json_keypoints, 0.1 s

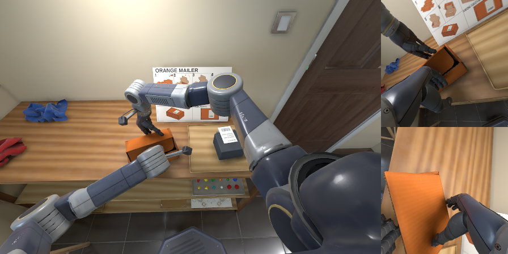R 575 -27 902, -32 -41 -86, 68 53 -51, 95, tips 14 -7 124, 20 105 125, 4 100 126, -12 99 122, -28 99 105. L 417 -23 881, -6 1 -100, -100 2 6, 31, tips 15 -24 124, 21 -70 125, 4 -71 125, -12 -70 122, -27 -72 109. Base. Head -21 49. Camera 106 -28 1448, 61 -24 -75, -36 -93 0
{"right": {"points": [613.1, 22.7, 1004.9, 536.1, -56.8, 931.3, 614.1, 3.7, 873.4], "thumb": [14.4, -7.1, 124.5], "index": [19.9, 104.7, 124.5], "middle": [4.4, 100.2, 125.5], "ring": [-12.3, 98.7, 121.7], "little": [-28.0, 98.8, 105.3]}, "left": {"points": [424.6, -23.6, 1000.9, 391.8, -22.5, 882.7, 442.9, -23.5, 879.6], "thumb": [14.8, -24.0, 124.1], "index": [20.9, -69.7, 125.3], "middle": [3.7, -70.5, 125.1], "ring": [-12.4, -70.0, 122.0], "little": [-27.4, -72.2, 109.2]}, "base": [0.0, 0.0, 0.000], "head": [-0.370, 0.851]}

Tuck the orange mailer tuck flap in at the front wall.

{"right": {"points": [601.1, 10.6, 1003.7, 537.8, -58.7, 914.5, 606.5, -2.6, 875.0], "thumb": [15.4, -3.1, 125.5], "index": [20.5, 100.9, 126.5], "middle": [4.4, 99.0, 125.8], "ring": [-12.4, 97.1, 121.7], "little": [-28.1, 97.9, 106.2]}, "left": {"points": [421.9, -24.3, 991.3, 386.3, -23.2, 873.8, 438.2, -24.4, 869.6], "thumb": [15.0, -23.9, 124.1], "middle": [3.8, -72.5, 125.6], "little": [-27.4, -72.0, 109.2]}, "base": [0.0, 0.1, 0.000]}
